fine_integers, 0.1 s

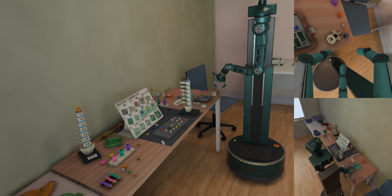R -85 -340 126, -53 -13 -84, -49 85 19, 62, tips 0 -43 152, 43 25 152, -23 13 152. Base. Camera 2145 -6 841, -83 -44 -33, -43 90 -12
-8509,-33971,12593,7338,-24579,-426,6231,0,-4261,15220,4294,2479,15248,-2267,1309,15242,0,0,0

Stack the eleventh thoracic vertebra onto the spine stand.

-8583,-33979,12584,7340,-24588,-422,6230,0,-4243,15218,4296,2549,15251,-2312,1323,15232,11,0,-15
